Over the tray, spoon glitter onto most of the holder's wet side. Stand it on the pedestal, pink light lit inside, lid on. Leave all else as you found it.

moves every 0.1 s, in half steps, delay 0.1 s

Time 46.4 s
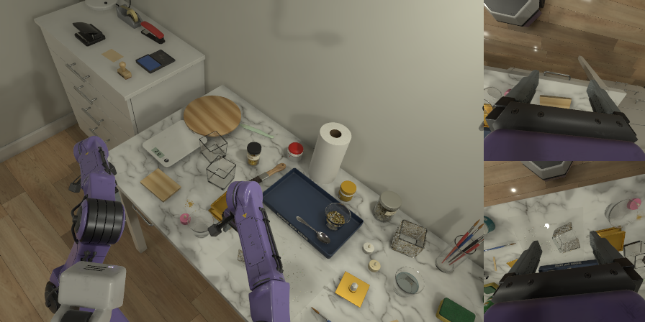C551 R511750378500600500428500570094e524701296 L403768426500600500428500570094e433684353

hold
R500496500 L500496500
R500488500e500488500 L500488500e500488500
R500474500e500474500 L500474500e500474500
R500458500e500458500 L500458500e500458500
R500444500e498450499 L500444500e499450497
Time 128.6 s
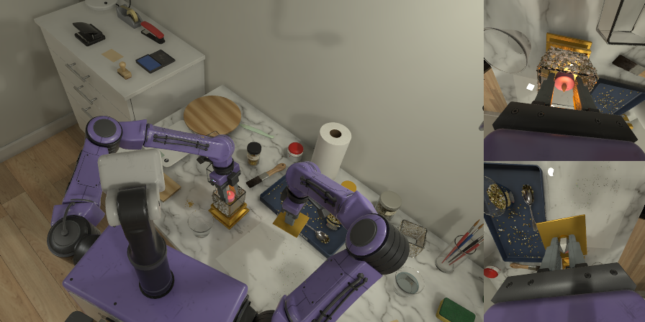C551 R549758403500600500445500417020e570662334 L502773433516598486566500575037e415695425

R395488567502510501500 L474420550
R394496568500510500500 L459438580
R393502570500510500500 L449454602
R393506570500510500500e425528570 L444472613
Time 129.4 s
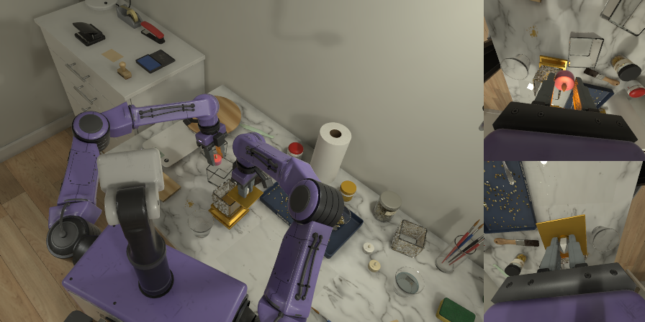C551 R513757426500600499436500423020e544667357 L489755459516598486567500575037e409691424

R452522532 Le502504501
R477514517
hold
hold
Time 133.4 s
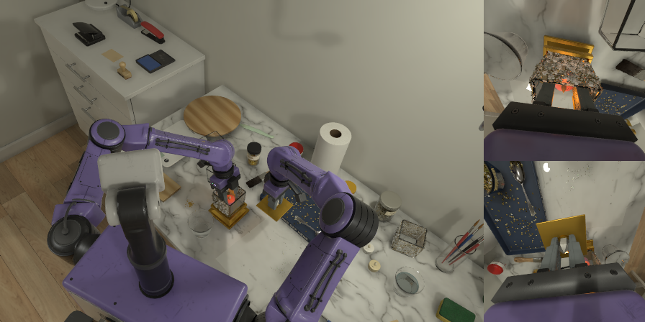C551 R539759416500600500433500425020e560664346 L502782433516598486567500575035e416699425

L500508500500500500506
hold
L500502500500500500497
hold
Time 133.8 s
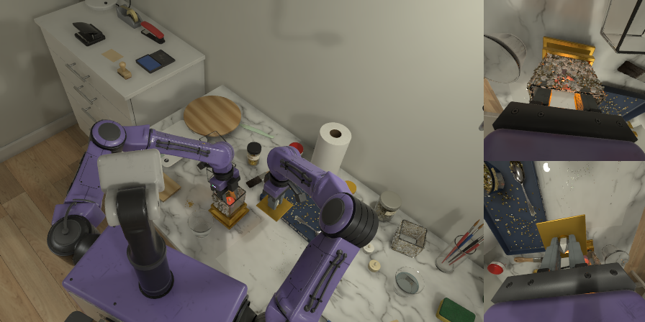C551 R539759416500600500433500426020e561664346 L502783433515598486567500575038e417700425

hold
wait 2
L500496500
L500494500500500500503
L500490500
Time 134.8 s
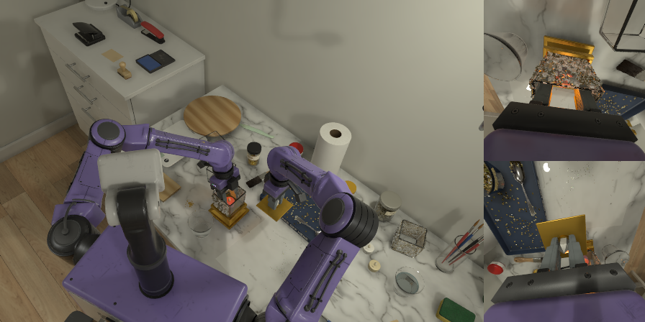C551 R539759416500600500433500425020e560664346 L502781433516598486567500575041e416699425

hold
hold
hold
L500488500
L500476500
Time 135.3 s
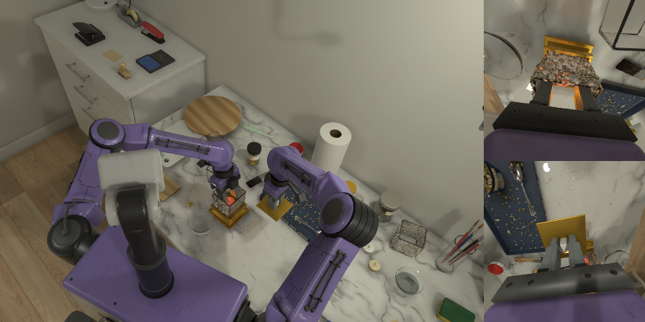C551 R539759416500600500433500425020e560664346 L502781433516598486567500575041e416699425

L500450500
L498432499
L497418501e485464494
L493416505e485466494
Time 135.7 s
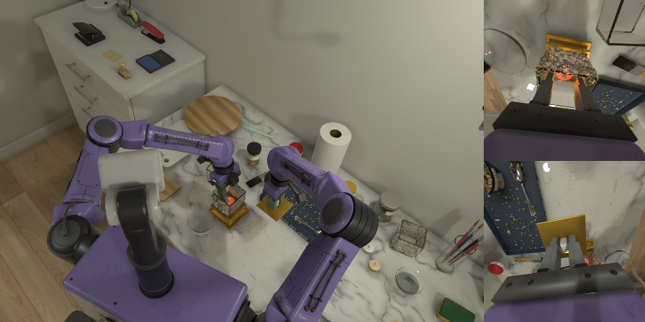C551 R539759416500600500433500425020e561664346 L502774433516598486567500575041e415695425

L476428518e471474495
L452444535e455482495
R497498501 L424468556e434496494
R494494503 L406482571e430504494
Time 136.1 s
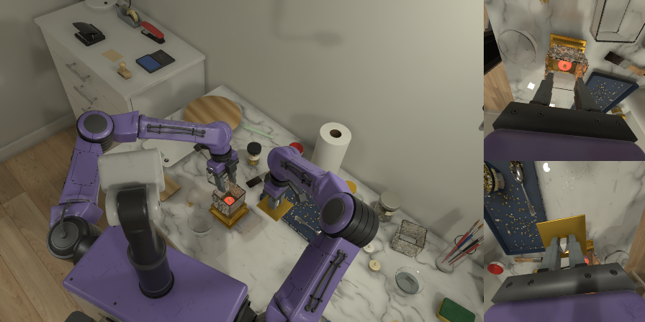C551 R539759416500600500433500426020e561664346 L499761436516598486567500575041e411690424

R478484510 L398492578e426512492
R459474520 L400494574
R428468533 L418496559
R405470545 L441498542
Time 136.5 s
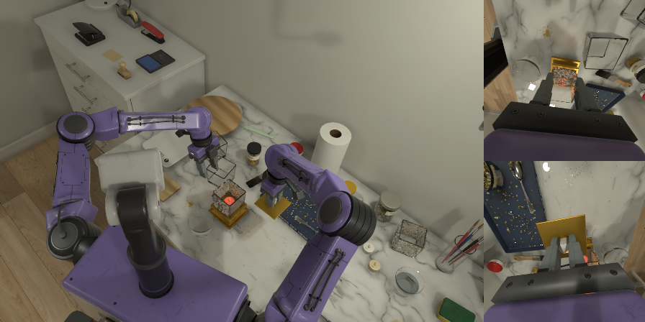C551 R536757418500600500433500425020e559663346 L483759448516598486566500575041e398691422

R388484551 L468500523
R383500555
R387522553
R399536548e431548555
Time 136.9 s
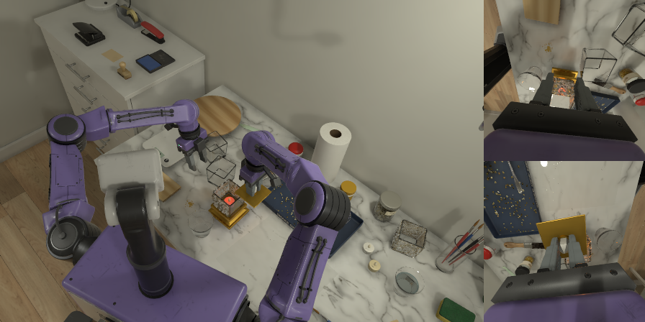C551 R518753426500600500433500426020e547664354 L475758453516598486567500575041e394692421

R423544534
R448538523
R474524513
hold
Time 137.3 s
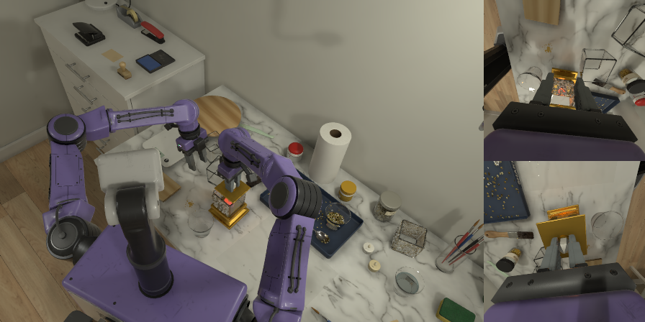C551 R504760432500600500433500425020e536672362 L475759454516598486567500575041e394692421

hold
L500498500
hold
hold
R501504498
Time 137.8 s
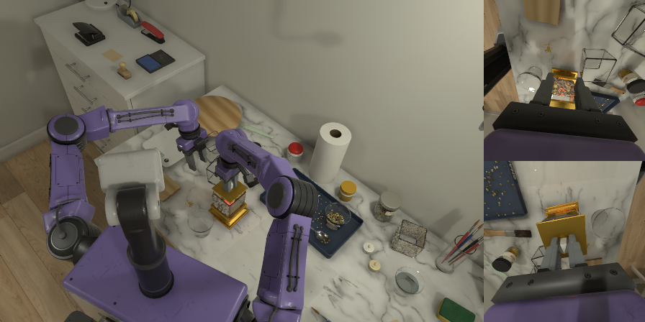C551 R502761433500600500433500425020e535673363 L475758454516598486567500575041e394692421

R500508500
R500514500
R500518500
R500522500
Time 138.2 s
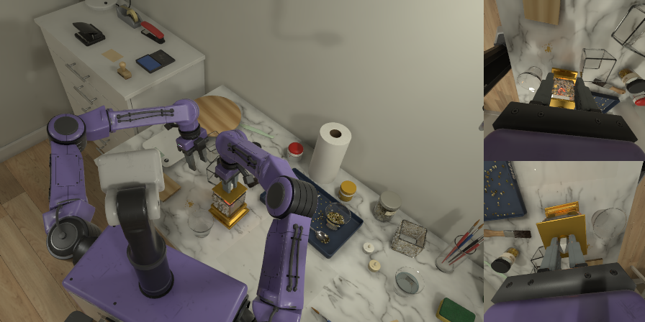C551 R502763433500600500433500426020e535674363 L475758454516598486567500575041e394692421

R500520500
R500516500
R501510498
R501506498
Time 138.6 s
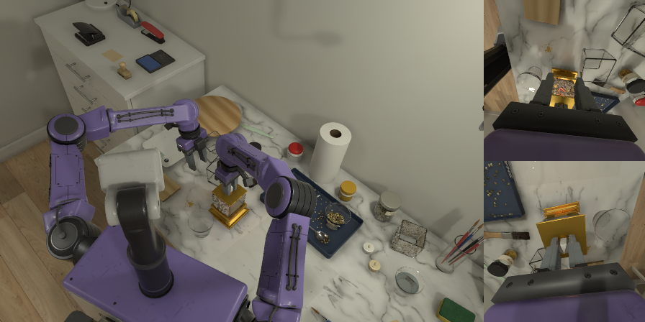C551 R502766433500600500433500426020e535675364 L475758454516598486567500575041e394692421

hold
hold
R501502498500500500524
hold
R500502500
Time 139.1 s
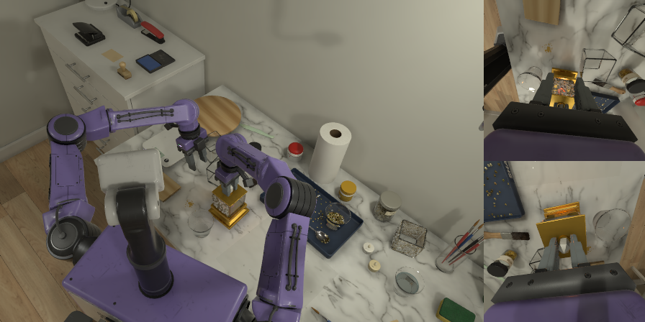C551 R502766433500600500433500426040e535675364 L475758454516598486567500575041e394692421

hold
R500494500
R500482500
R503462495
R508442486
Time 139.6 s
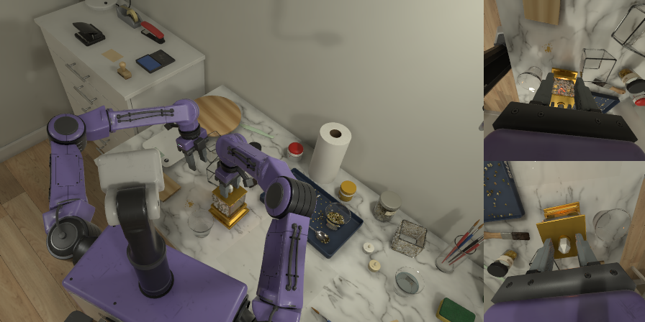C551 R502766433500600500433500426044e535675364 L475758454516598486567500575041e394692421

R519428467
R532426444
R539436432e548436440
R536452438
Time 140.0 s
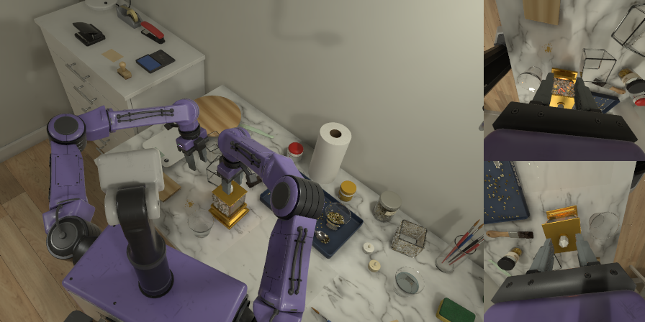C551 R505755429500600501433500426044e538667359 L475758454516598486567500575041e394692421

R525468457
hold
hold
hold
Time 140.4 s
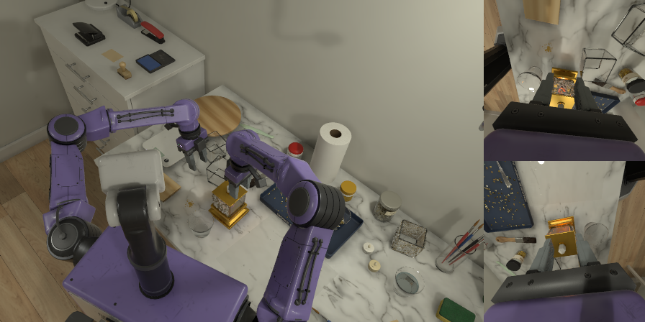C551 R510748420500600501433500426044e544660351 L475758453515598486567500575041e394692421

R501500498
hold
R501500498
hold
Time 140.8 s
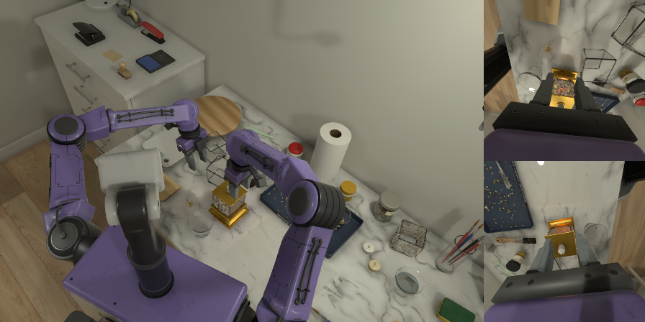C551 R510748420500600500433500426044e544660351 L475758454516598486567500575041e394692421

hold
hold
hold
hold
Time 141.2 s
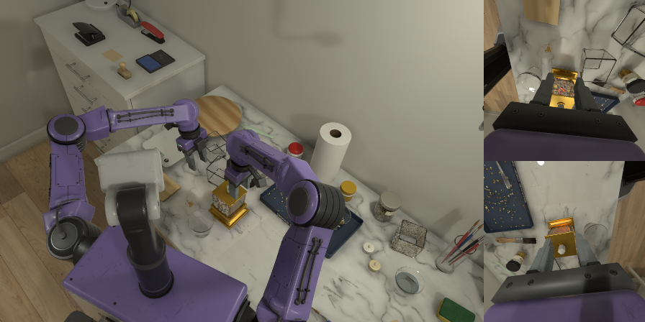C551 R510748420500600500433500426044e544660351 L475758454516598486567500575041e394692421

hold
hold
hold
hold
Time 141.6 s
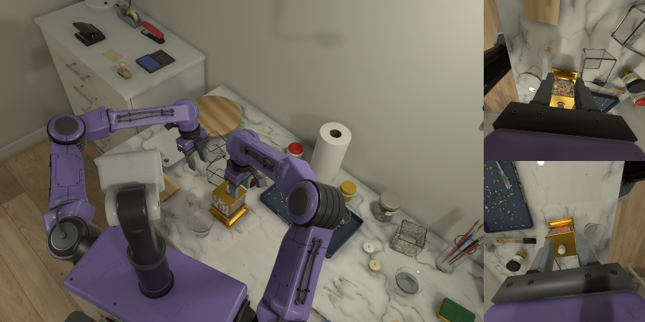C551 R510748420500600500433500426044e544660351 L475758454516598486567500575041e394692421

hold
hold
hold
hold
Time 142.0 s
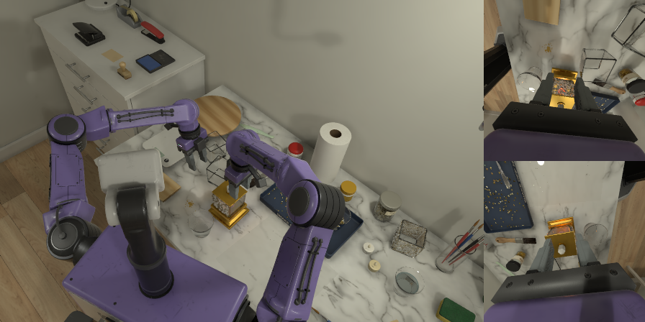C551 R510748420500600500433500426044e544660351 L475758454516598486567500575041e394692421

done
